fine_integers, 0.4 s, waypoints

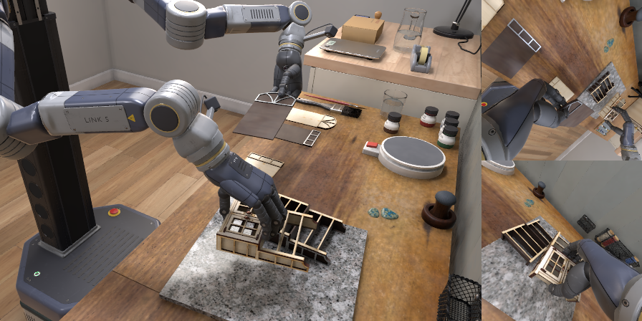R 688 -214 101, 3 4 -100, 97 25 4, 60, tips 17 9 124, 21 84 125, 4 84 125, -12 83 122, -27 83 109. L 590 154 172, 6 -98 -19, -22 -20 95, 0, tips 16 -38 124, 21 -54 125, 5 -52 125, -13 -50 122, -27 -51 110. Camera 891 -687 548, -36 76 -54, 89 46 5
68772,-21435,10074,19190,24830,736,6007,1652,870,12439,2096,8403,12524,376,8350,12536,-1247,8285,12190,-2731,8268,10927,59040,15380,17218,17635,-1576,2160,25,1601,-3799,12384,2102,-5410,12509,459,-5237,12488,-1254,-5017,12193,-2729,-5087,10961

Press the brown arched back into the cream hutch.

63925,-20169,10731,13321,28358,1926,4544,1589,4980,11538,2074,5845,12111,402,6803,12220,-1175,7491,12105,-2685,8108,10942,59044,15388,17221,17632,-1573,2160,0,1543,-5637,11611,2015,-4283,12040,478,-4743,12257,-1203,-4913,12169,-2732,-5080,10961
